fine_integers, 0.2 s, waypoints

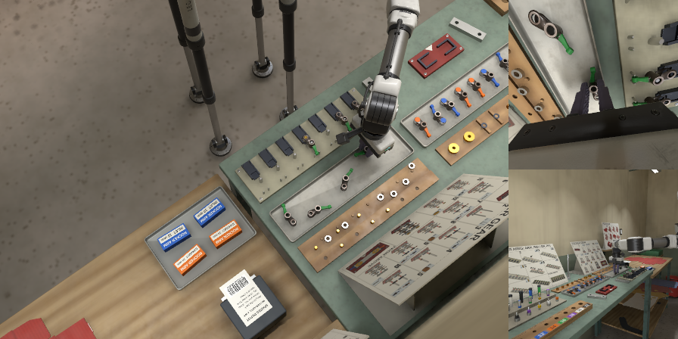R 700 115 880, -1 -1 -100, -98 -19 1, 16. Base. Camera 1161 -326 2236, -36 10 -93, 40 92 -5
70050,11478,88027,24135,-19918,-32,1646,0,0,0

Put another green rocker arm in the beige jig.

70049,11477,88727,24142,-19925,-25,944,-4,1,-2
